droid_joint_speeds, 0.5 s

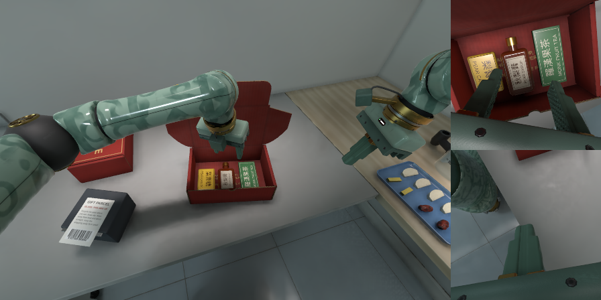R joints 78 68 -65 113 132 -106 -12, 430 -285 203, 0 29 -96, 100 0 0, 0. L joints 83 14 -79 93 101 -106 88, 501 -8 149, 20 -13 -97, -37 -93 5, 56. Torso joints 332. Base. Head 0 48. Camera 146 -1 547, 67 0 -74, 0 -100 0

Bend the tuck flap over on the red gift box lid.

[0.30, -0.61, 0.07, -0.65, 0.32, -0.09, 0.04, 1.00, -0.25, 0.71, 0.54, 0.43, 0.32, 0.12, -1.73, 0.63, 0.001, 0.000, 0.000, 0.000, 0.00, 0.00]
